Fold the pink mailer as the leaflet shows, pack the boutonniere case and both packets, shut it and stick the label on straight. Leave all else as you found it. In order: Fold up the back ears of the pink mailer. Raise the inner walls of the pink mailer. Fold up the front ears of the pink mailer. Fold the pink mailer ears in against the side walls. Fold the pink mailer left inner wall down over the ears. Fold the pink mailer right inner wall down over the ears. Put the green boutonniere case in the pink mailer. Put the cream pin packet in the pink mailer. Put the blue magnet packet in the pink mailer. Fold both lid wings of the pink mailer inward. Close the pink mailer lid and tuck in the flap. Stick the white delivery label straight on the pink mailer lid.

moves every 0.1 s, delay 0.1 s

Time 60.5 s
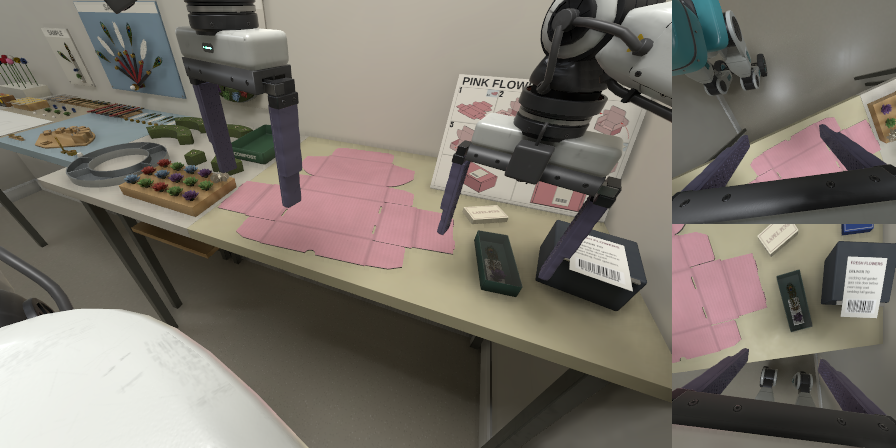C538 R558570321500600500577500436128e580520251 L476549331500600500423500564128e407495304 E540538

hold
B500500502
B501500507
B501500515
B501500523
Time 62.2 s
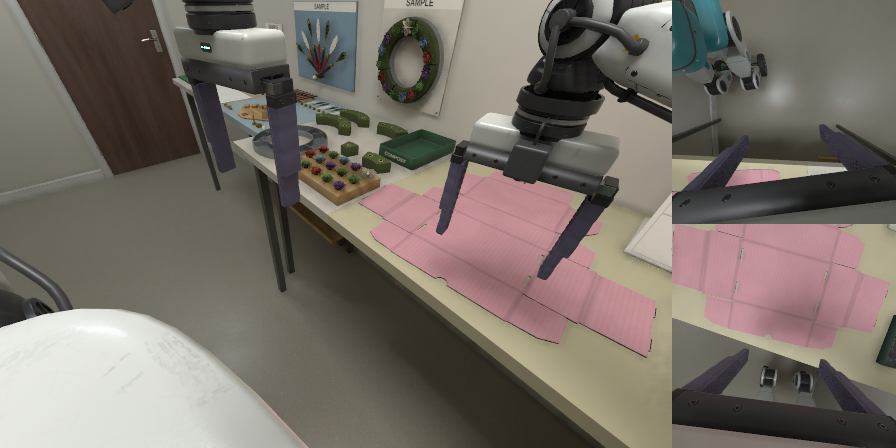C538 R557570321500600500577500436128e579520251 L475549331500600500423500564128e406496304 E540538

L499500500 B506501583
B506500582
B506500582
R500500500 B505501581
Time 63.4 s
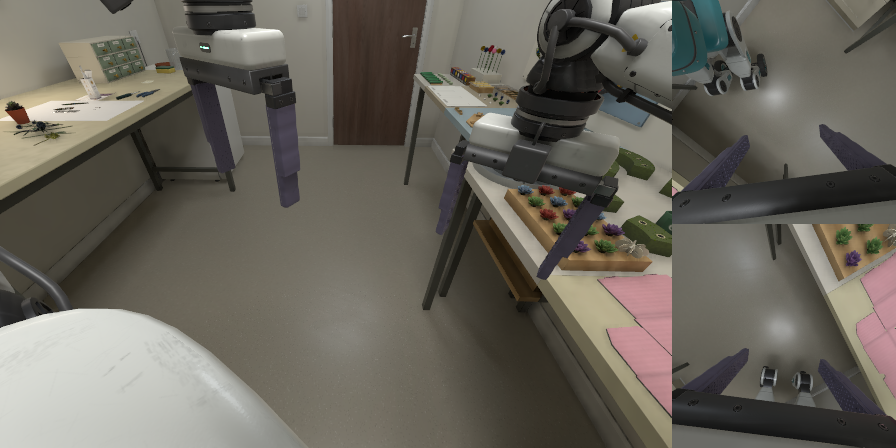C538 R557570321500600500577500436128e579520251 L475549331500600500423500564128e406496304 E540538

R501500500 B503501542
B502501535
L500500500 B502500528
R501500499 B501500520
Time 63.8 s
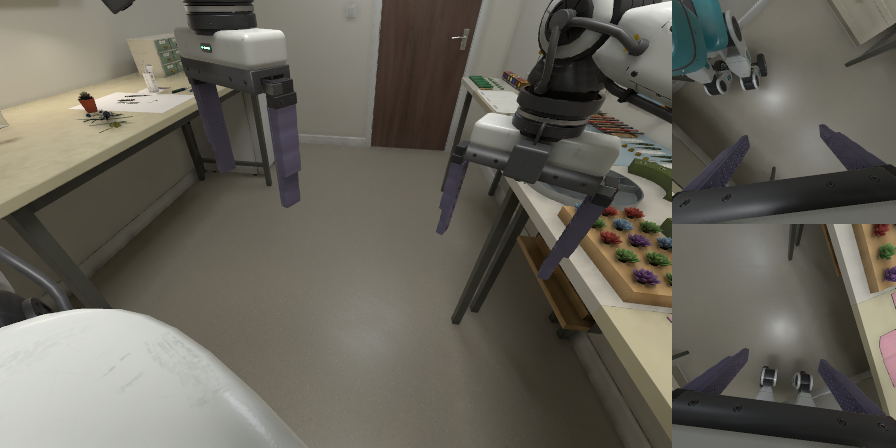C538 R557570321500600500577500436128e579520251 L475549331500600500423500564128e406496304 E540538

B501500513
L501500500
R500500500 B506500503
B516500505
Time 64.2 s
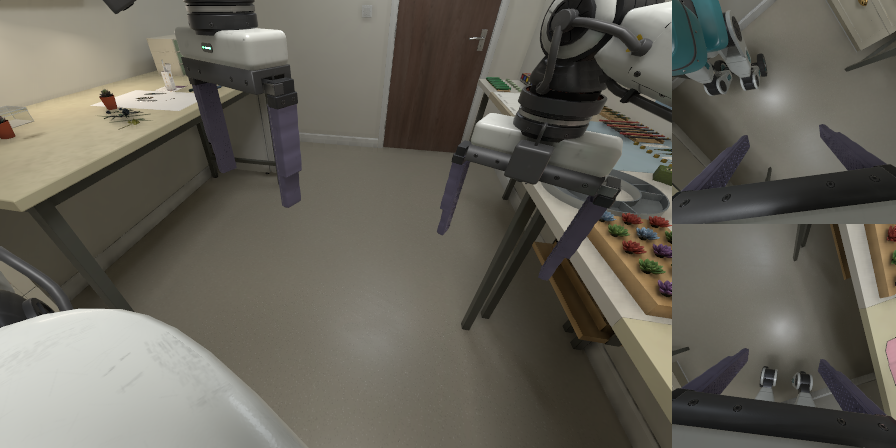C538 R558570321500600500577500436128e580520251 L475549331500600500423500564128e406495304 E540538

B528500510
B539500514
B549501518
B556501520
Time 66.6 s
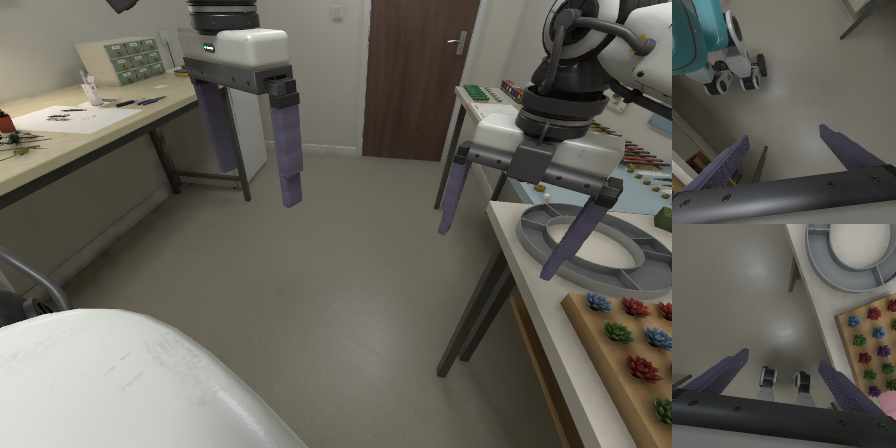C538 R558570321500600500577500436128e580520251 L476549331500600500423500564128e407495305 E540538

B500500427
B500500424
B500500421
B500500420
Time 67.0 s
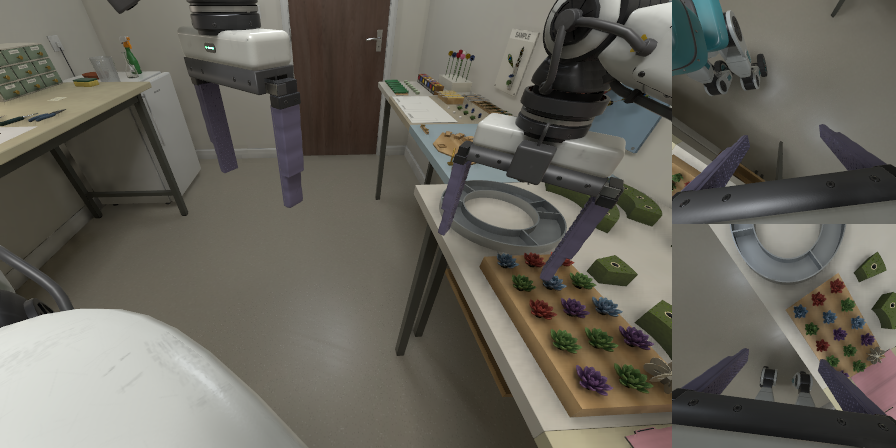C538 R558570321499600500577501436128e580520251 L476549331500600500423500564128e407495304 E540538

B500500419
B500500418
B500500419
R501500500 B500500421
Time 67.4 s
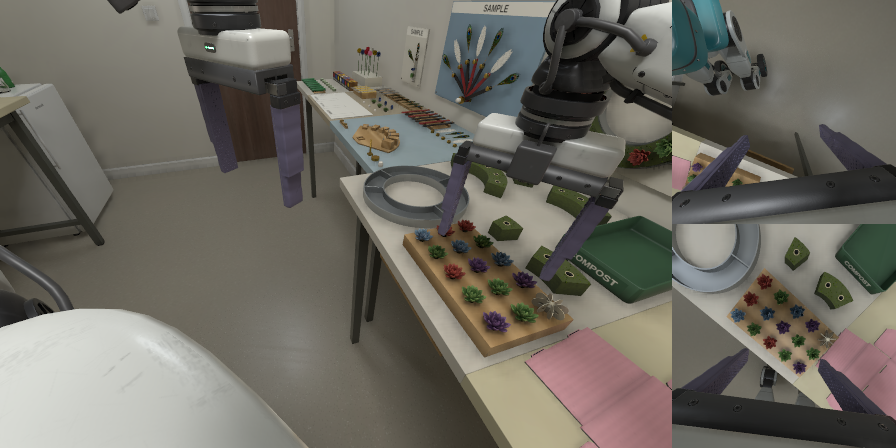C538 R558570321499600500577501436128e579520254 L476549331500600500423500564128e404495302 E540538

B500500424
B500500427
B500500432
B500500437
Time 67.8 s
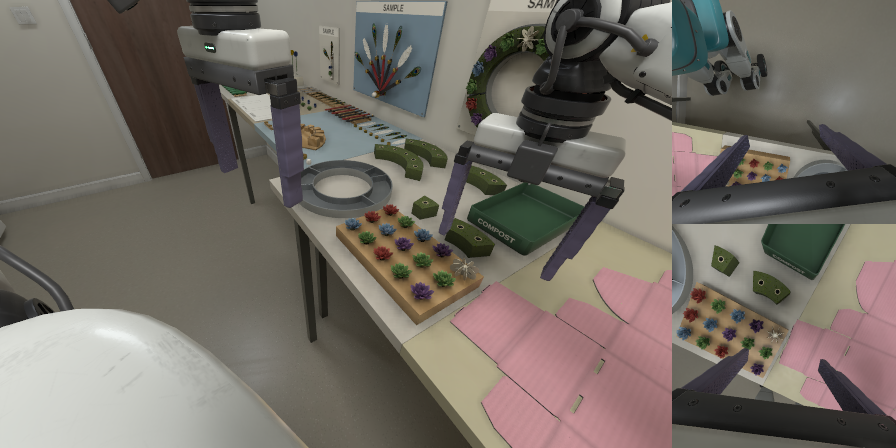C538 R558570321499600500577501436128e579520253 L476549331500600500423500564128e405495302 E540538

R499500500 B500500442
B500500448
B500500456
L499500500 B500500463
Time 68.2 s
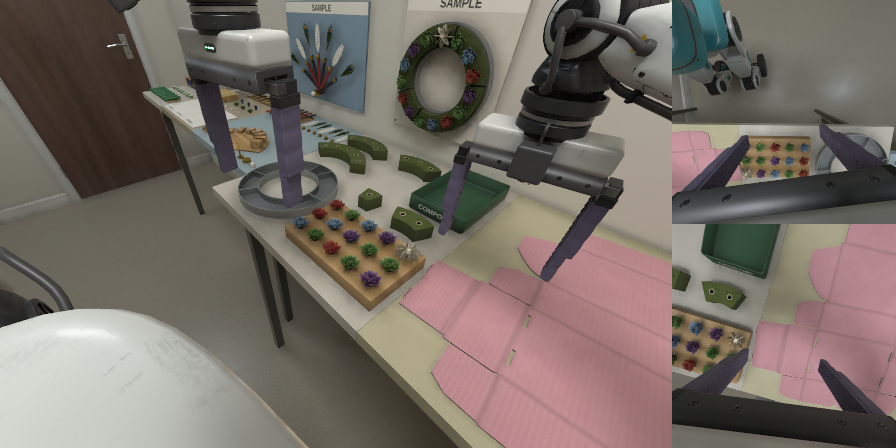C538 R558570321499600500577501436128e579520252 L476549331500600500423500564128e405495303 E540538

R499500500 B500500471
B500500479
B500500487
R499500501 L499500500
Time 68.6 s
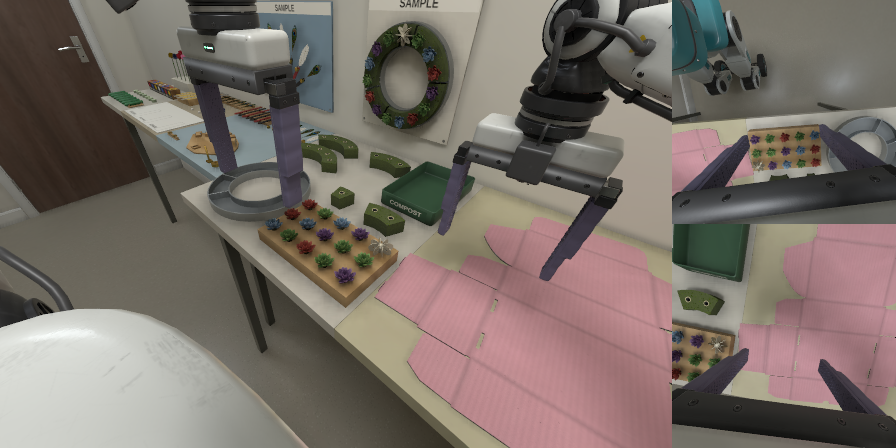C538 R558570321499600500577501436128e580520251 L476549331500600500423500564128e406495304 E540538

hold
hold
hold
hold
R500503500 L500503500
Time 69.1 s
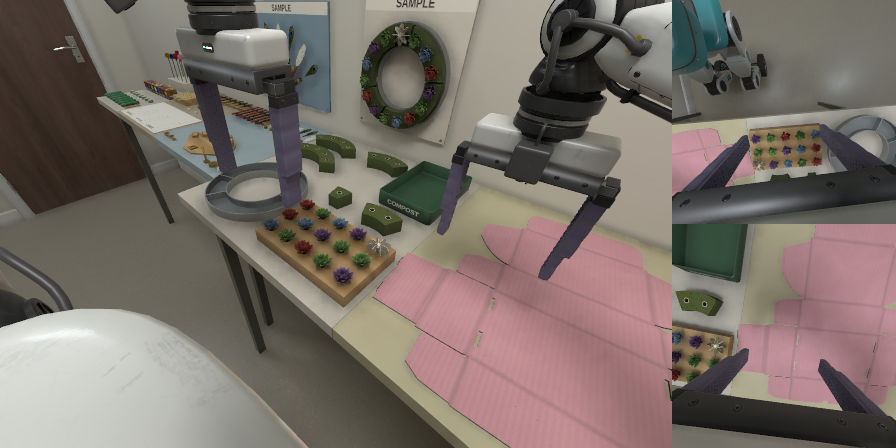C538 R558570321500600500577500436128e580520251 L476549331500600500423500564128e407495304 E540538

R500510500e500510500 L500510500e500509500
R500518500e500518500 L500518500e500518500
R500522500e500522500 L500521500e500522500
R500519500e499520500 L500519500e500520500
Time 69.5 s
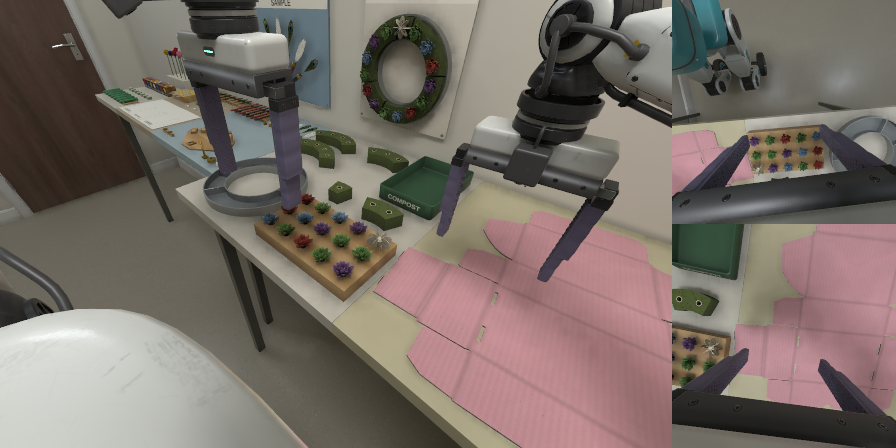C538 R558571321500600500577500436128e580521251 L476550331500600500423500564128e406496305 E540538

R500513500e499515500 L500514500e501515499
hold
hold
hold
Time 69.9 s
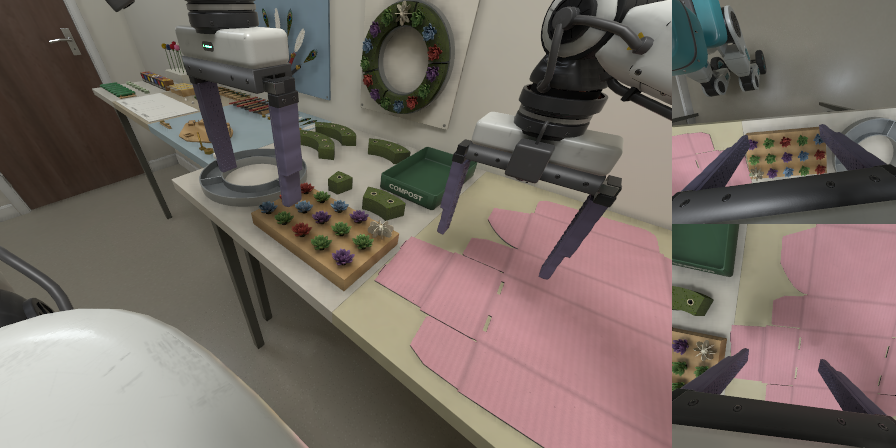C538 R558569321500600500577500436128e579520251 L476548331500600500423500564128e407495304 E540538

hold
R500501500
E496500
E478499
E447499
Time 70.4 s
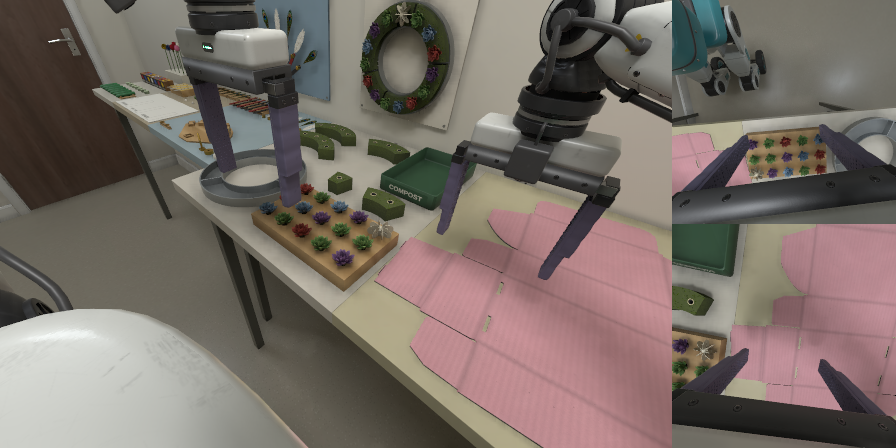C538 R557570321500600500577500437128e579520251 L475549331500600500423500564128e406495304 E540538

E413498
E386497
E372496
E373496
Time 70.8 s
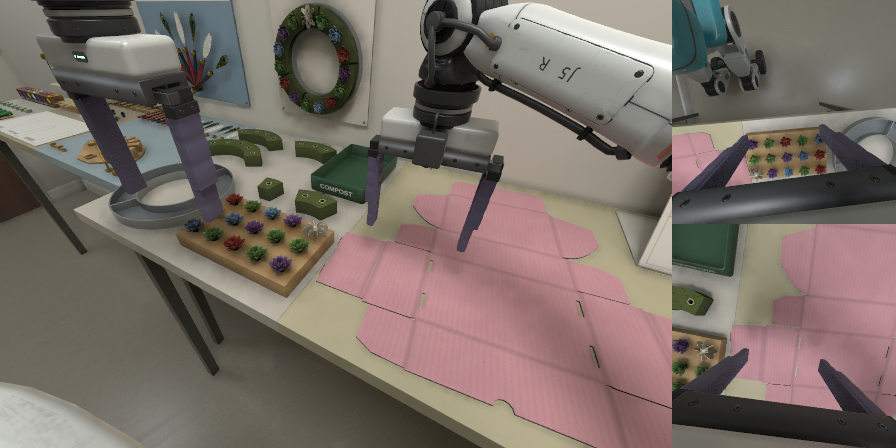C537 R526570333500600500593500463128e568521273 L444549317500600500407500537128e387495271 E522538

E391497
E422498
hold
hold
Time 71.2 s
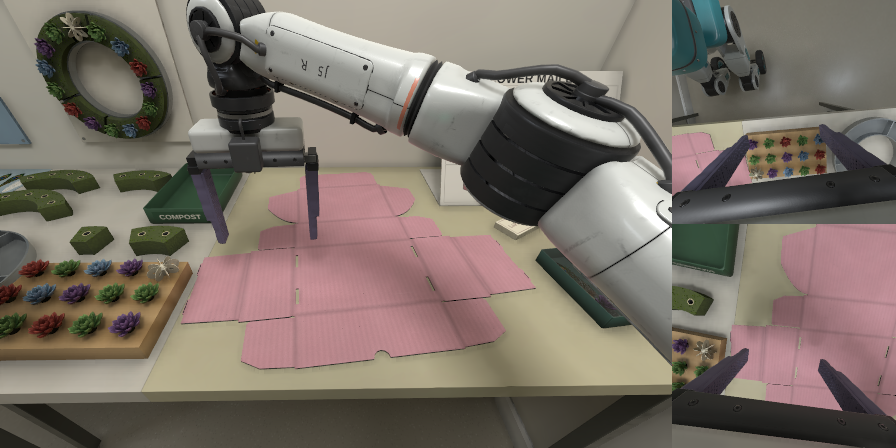C537 R472570331500600500599500511128e538521298 L408549279500600500401500489128e379496210 E494537

hold
hold
hold
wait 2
R521502510500500500460 L473514508501498512460
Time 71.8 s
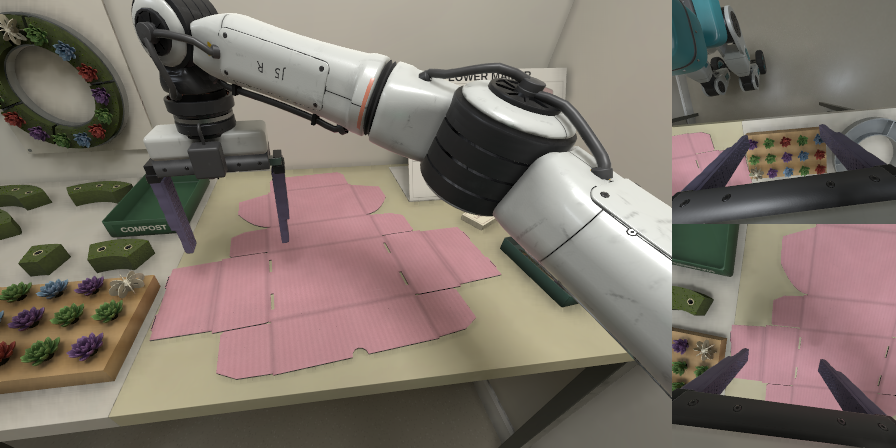C536 R465570328500600500598500518128e533521300 L405549272500600500402500482128e381496202 E490537

R542504521500499500460 L446526517503497524460
R551505526500499500460 L436525522504500529460
R550504524 L432517523506505531500
R549503524500499499460 L430506525507513532500
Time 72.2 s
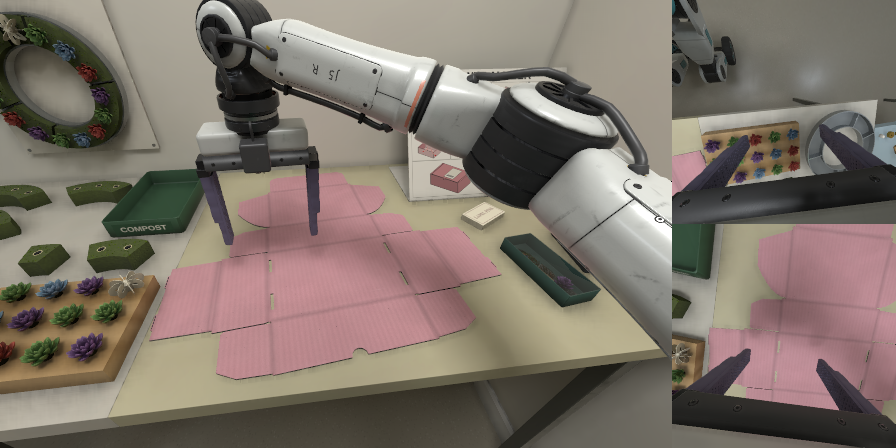C537 R479572336499600500598501519110e546522305 L386558278472596503406473480127e381495204 E490537

R549504524499499499460 L432495530507520533460
R549505524499499499460 L441484535506527532460
R549504524500500500460 L452476538504532531460
R549503524500500500460 L467469538502536530460
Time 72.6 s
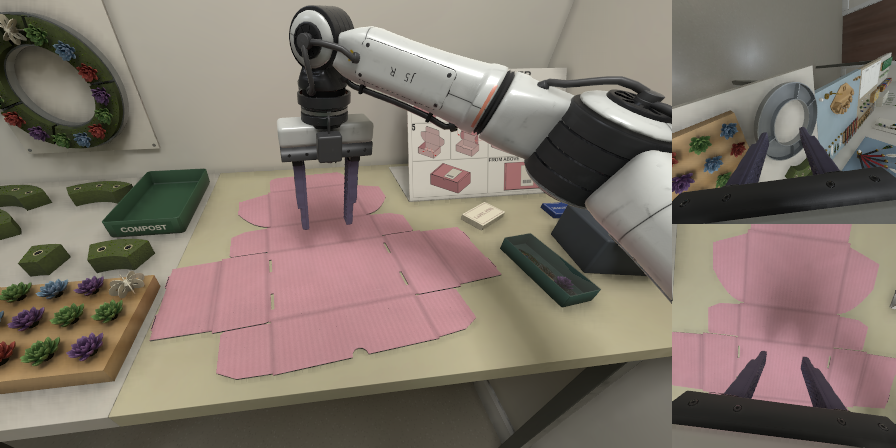C537 R501573346500600500598500520053e563524307 L358557290436573524425434499048e379498203 E490537

R549504524500499499466 L481465536500538529472e496518471
R549504524 L494463533499537529500e502509470
R549504524 L504461530498536530500
R549504524500499500500 L513460526498535531500
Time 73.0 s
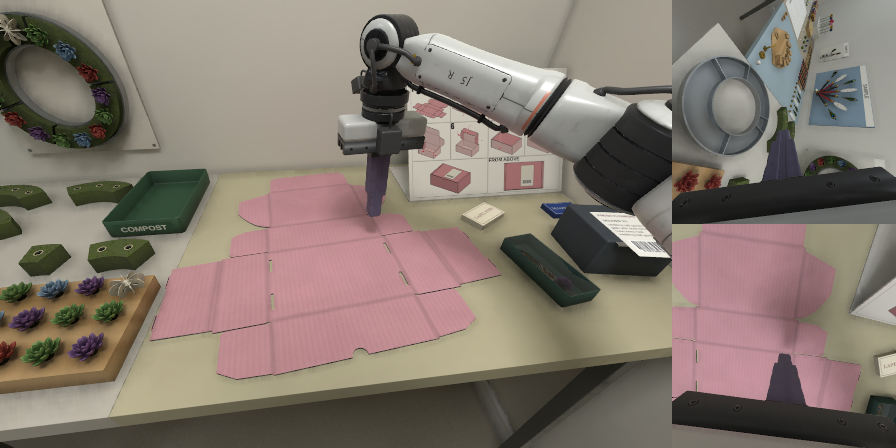C536 R523575357500600500598500521000e575526307 L348543306434544561468410529000e378505191 E490537

R547505523 L520460521498534532500
R537510519 L526459516500532534500
R525515513501500499500 L530458512502530535500
R512511507 L534458508504527536500
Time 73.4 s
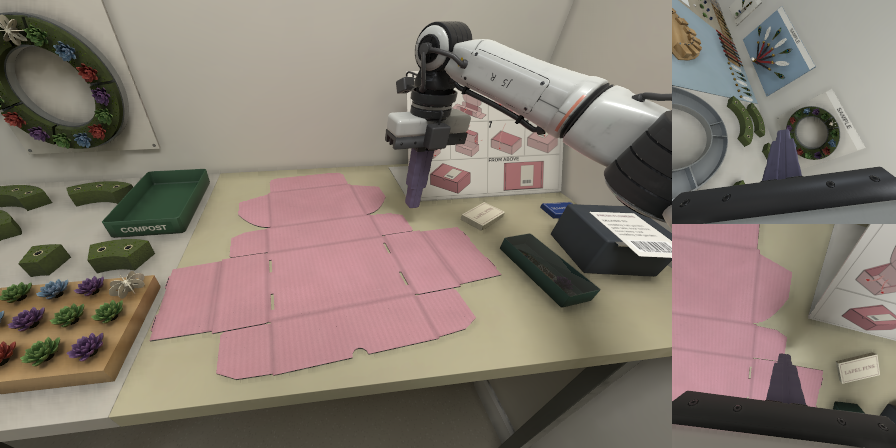C536 R542578367499600499598501522000e582528306 L356525315458518589531411533000e382504181 E490537

R504503502 L538457504507525537500
L540459500510524538500
L541461497511522539500
L543466496513519539500
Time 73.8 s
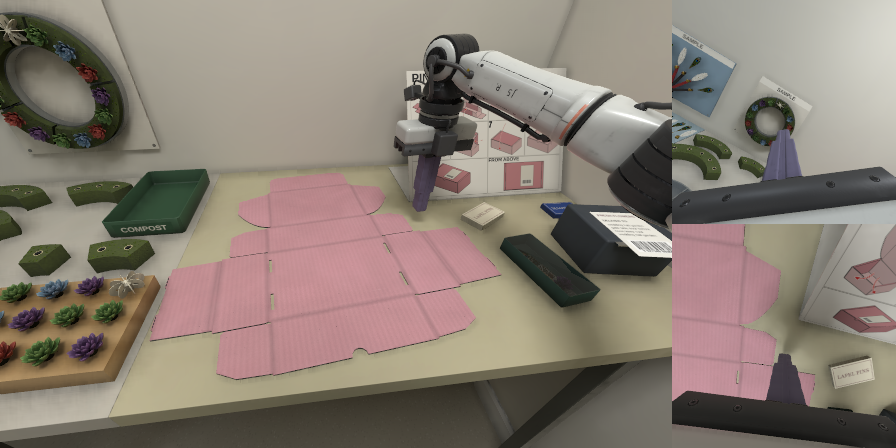C536 R545581369500600500598500522000e583529306 L372507317491495599582443504000e380514175 E490537

L544472495515518539500
L545479496517518539500
L545485497517517539500
L548493499518517539500
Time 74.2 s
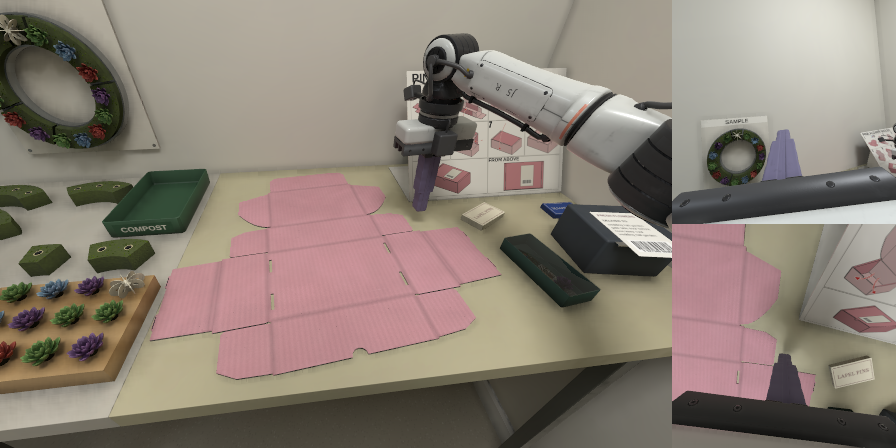C536 R545581369500600500598500522000e583529306 L388496315522481596597493476000e373533180 E490537

L548502501518517539500
L548512506518518539500
L549522511517519539500
L550533516515520538500
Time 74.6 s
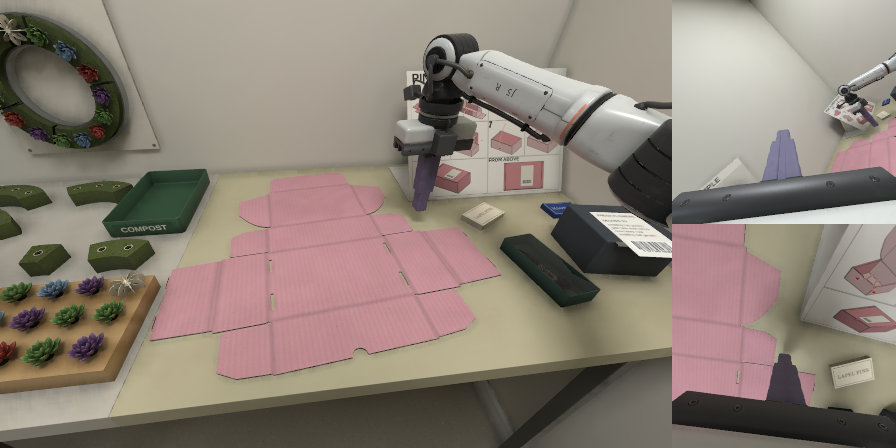C536 R545581369500600500598500522000e583529306 L412496316562484577568561459000e368537195 E490537

L548542520512520537500
L544549522509519536500
L540553522506519535500
L535557522503518533500
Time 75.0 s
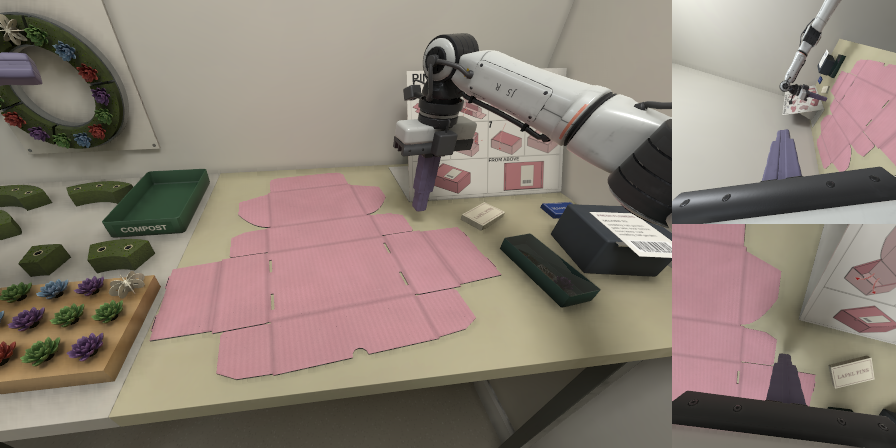C537 R545581369500600500598500522000e583529306 L432513324583513554510592462000e368536220 E490537

L531560522500517533500
L525562521497517534500
L520564521495516535500
L513565520493514537500
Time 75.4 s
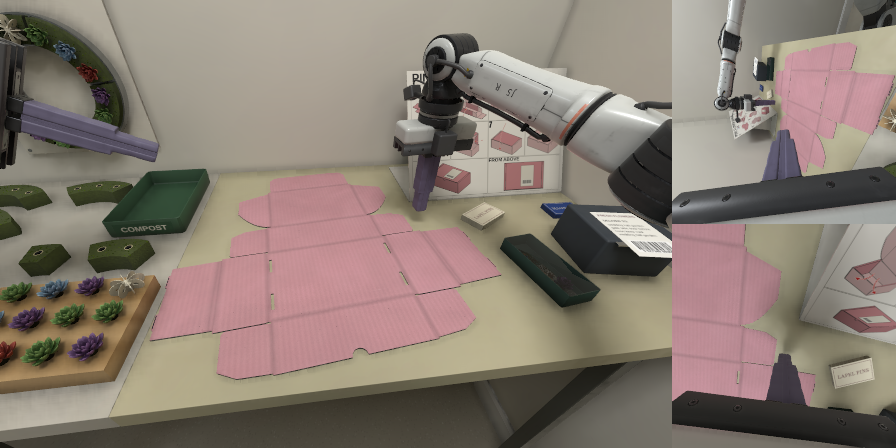C537 R545581369500600500598500522000e583529306 L445536333580549534461586467000e377532246 E490537

L507564518492513539500e547476549
L500558517491511542500e556476546
L494550516492508543500
L494541512494505535500
